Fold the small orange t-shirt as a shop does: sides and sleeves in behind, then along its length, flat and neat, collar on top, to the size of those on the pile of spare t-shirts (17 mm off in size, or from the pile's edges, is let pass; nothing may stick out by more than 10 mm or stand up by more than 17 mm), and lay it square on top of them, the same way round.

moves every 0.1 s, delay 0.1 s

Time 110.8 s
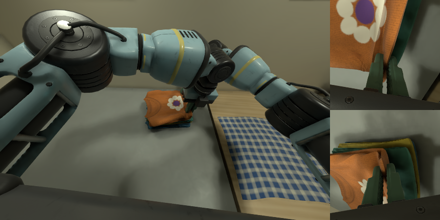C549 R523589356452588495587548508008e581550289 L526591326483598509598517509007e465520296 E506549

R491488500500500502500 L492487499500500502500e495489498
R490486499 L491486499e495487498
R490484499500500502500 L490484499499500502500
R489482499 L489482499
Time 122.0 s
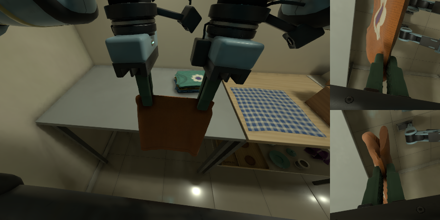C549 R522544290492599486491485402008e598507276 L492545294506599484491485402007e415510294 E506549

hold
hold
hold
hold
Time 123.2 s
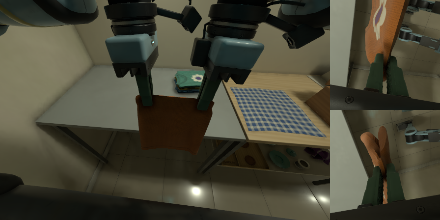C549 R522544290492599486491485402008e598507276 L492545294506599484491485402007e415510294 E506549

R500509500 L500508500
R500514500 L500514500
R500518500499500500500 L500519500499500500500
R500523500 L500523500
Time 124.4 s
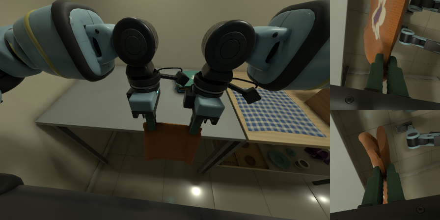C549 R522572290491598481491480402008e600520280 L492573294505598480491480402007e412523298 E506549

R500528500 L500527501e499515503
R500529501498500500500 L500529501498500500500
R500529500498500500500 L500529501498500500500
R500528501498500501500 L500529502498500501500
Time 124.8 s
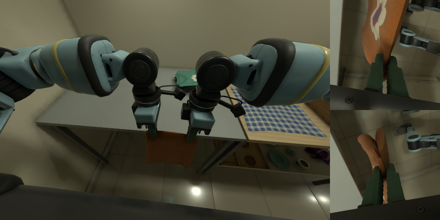C549 R522584290491597478491478403008e600527281 L492585294505597477491478403007e412530299 E506549

R500528502497500501500 L501528502497500500500
R501527502497500500500 L501527502497500500500
R500526502497500500500 L500526503497500500500
R500524504496500500500e497513502 L500523504496500500500e504512501
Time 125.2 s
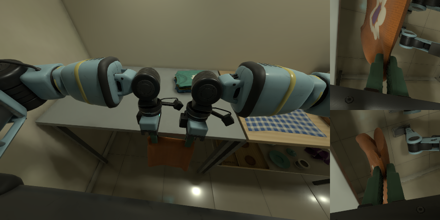C549 R522596291491596474491474404008e600535283 L492597294505596473491473404007e413538300 E506549

R501521506495500501500e496511502 L501520506495500501500e504510501
R501517511494500501500 L501516510494500501500e508510502
R501513514494500501500 L501513514493500501500
R501508514495500500500 L501509514495500500500
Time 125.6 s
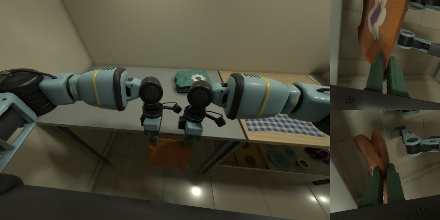C549 R522605295490594466492466406008e598541284 L492606298504594465492465407007e415543301 E506549

R501506511496500500500 L502506511497500500500
L501502505498500500500
hold
hold
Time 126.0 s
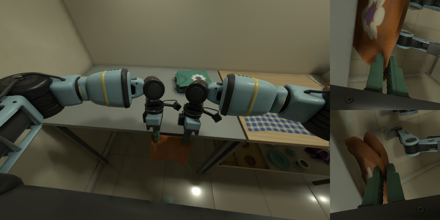C549 R522607298489592462492461408008e596544285 L492608302503592461492461408007e418546301 E506549

hold
R501500501
hold
R500500500
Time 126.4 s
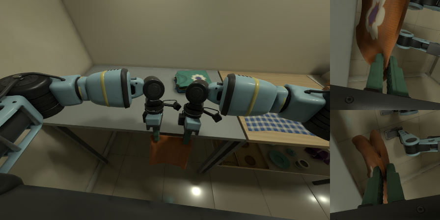C549 R522607299490592462492461408008e596544285 L492608302504592461492461408007e418546301 E506549

R500500501 L500500502
R500500502499500500500 L500500503499500500500
R500500505 L501500504
R500500506499500500500 L501501506499500500500
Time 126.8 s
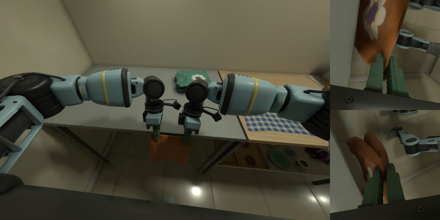C549 R523607299490592461492461408008e596544285 L492608303504592460492460409007e418546301 E506549

R501500508498500500500 L501501508498500500500
R501501509 L501500509
R501501510498500500500 L501500510498500500500
R501500510 L501500510
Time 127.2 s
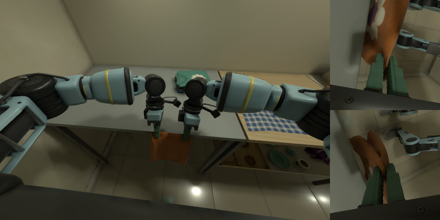C549 R523607302489591460492459409008e594545286 L493608306504591458492459409007e420547302 E506549

R501500511499500500500 L501501511499500500500
R501501511499500500500 L501500511
R501501511 L501500510499500501500
R501500510 L501500510
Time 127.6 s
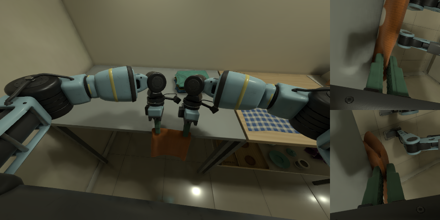C549 R523607307489590458492457410008e591546287 L493609310503590457492457410007e422548302 E506549

R501500510 L501500510
R501500510 L501500511
R501500511e494497502 L501500511
R501500511 L501500511
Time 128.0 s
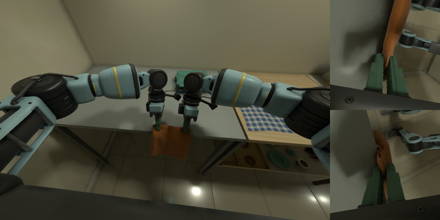C549 R524607312489590458492457410008e589546287 L493609315503590456492456410007e425548303 E506549

R501500511 L501500511
R501500511 L501500511e507497501
R501500511 L501500510e507497501
R501500511 L501500511e508498501
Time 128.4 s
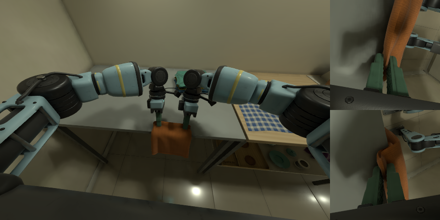C549 R524607317489590458492457410008e586546288 L494609320503590456492456410007e428548303 E506549

R501500511 L502500511
R501501510 L502500510
R501501510 L501500510
R501500511 L501500510
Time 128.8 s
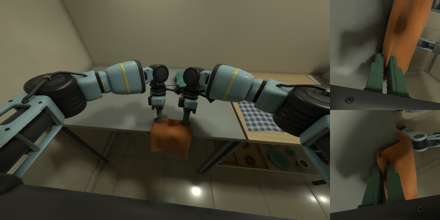C549 R525608322489590458492457410008e583546289 L494609325503590456492456410007e432548303 E506549

R501500511 L501500511
R501500510 L501500511500500499500
R501500509 L501500509
R500500508 L501500507
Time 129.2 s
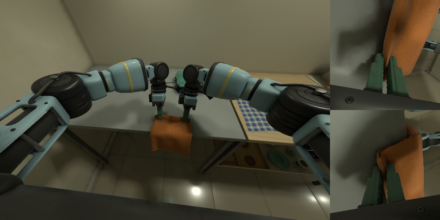C549 R525608326489590458492457410008e579547290 L495609329503590456492456410007e435548304 E506549

R500500506 L500500506
R501500504 L500500504
R500500502 L501500502
hold
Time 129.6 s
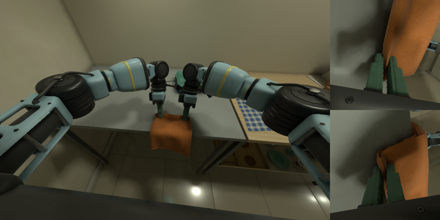C549 R525608328489590458492457410008e576547290 L495609332503590456492456410007e438548304 E506549

hold
hold
hold
hold
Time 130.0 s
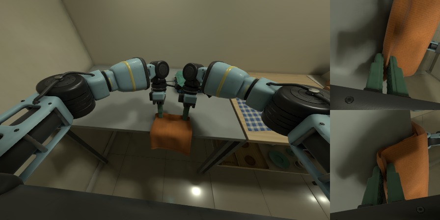C549 R525608328489590458492457410008e576547290 L495609332503590456492456410007e438548304 E506549

hold
hold
hold
hold
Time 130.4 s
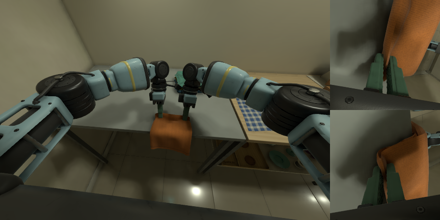C549 R525608328489590458492457410008e576547290 L495609332503590456492456410007e438548304 E506549

hold
R501500502 L500500502
R501500505 L500500505
R500501507501500500500 L501500507501500500500
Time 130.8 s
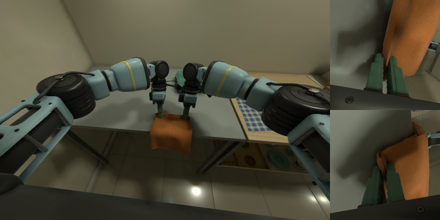C549 R525608329489590458492457410008e576547290 L495609332503590456492456410007e438548304 E506549

R500501509 L501501509
R501500510502500500500 L501500510502500500500
R501500510 L501500510502500500500
R501500510502500500500 L501500510502500500500
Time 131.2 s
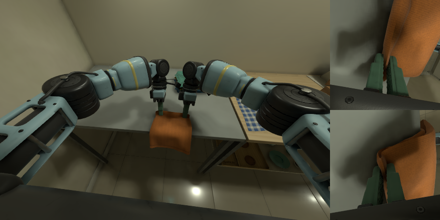C549 R526608333489591460492459409008e573547291 L495609336503591458492458409007e441548303 E506549

R501500511502500499500 L501500510502500500500
R501500511503500499500 L501500511502500500500
R501500510 L501500511502500500500
R501500511502500500500 L502500510503500500500
